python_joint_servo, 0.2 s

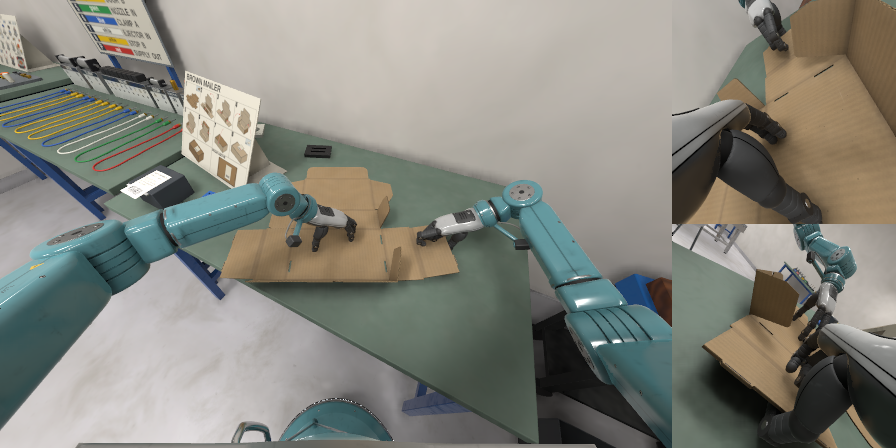R joints 45 34 -19 70 92 -92 -82, 515 -247 814, 0 29 -96, 0 96 29, 22, tips 17 21 106, 17 73 108, 6 43 74. L joints 74 25 -79 86 72 -51 -10, 532 8 816, 1 -1 -100, -38 93 -1, 88, tips 15 5 125, 21 -98 126, 4 -100 125. Torso joints 250. Base. Head 0 49. Camera 168 0 1302, 66 0 -75, 0 -100 0
right.servo_j([0.789, 0.592, -0.327, 1.215, 1.612, -1.607, -1.427])
right.gripper.move(0.022)
right.move_thumb(0.017, 0.021, 0.106)
right.move_index(0.017, 0.073, 0.108)
right.move_middle(0.006, 0.043, 0.074)
left.servo_j([1.296, 0.428, -1.375, 1.509, 1.265, -0.892, -0.179])
left.gripper.move(0.088)
left.move_thumb(0.015, 0.005, 0.125)
left.move_index(0.021, -0.098, 0.126)
left.move_middle(0.004, -0.100, 0.125)
torso.move(0.250)
base.move(0.000, 0.000, 0.000)
head.move(0.002, 0.849)

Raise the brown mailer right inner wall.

right.servo_j([0.822, 0.593, -0.360, 1.331, 1.563, -1.608, -1.289])
right.move_thumb(0.017, 0.022, 0.106)
right.move_middle(0.006, 0.044, 0.075)
left.servo_j([1.278, 0.428, -1.384, 1.490, 1.269, -0.881, -0.203])
left.gripper.move(0.086)
left.move_thumb(0.016, 0.002, 0.125)
left.move_index(0.021, -0.097, 0.126)
left.move_middle(0.004, -0.100, 0.126)
